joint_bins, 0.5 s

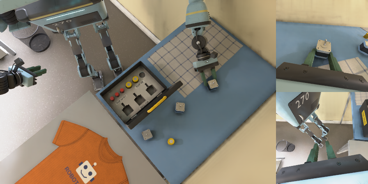R joints 116 63 -81 121 -46 85 -77, 332 -189 985, -49 49 -72, 70 71 1, 25. L joints 64 85 -66 92 -32 -10 -59, 558 586 817, 89 4 -45, 4 -100 0, 42. Torso joints 380. Base. Camera 859 197 1829, -33 2 -94, 26 96 -7

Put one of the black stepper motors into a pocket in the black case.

128 128 128 128 128 128 128 57 158 141 112 142 218 130 44 73 128 128 128 128
